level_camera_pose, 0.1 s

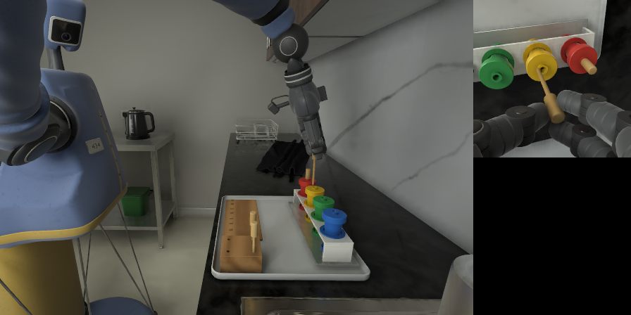R 207 140 613, 36 92 19, 13 -24 96, 2, tips 0 -14 176, 15 14 179, -15 8 177. Base. Camera 1219, 0 26 97, 100 -1 0
R552535403536592519513476596002t500500500i500500500m500500500 B500500500

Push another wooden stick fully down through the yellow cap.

R554536404536592518517475595000t500505498i500493498
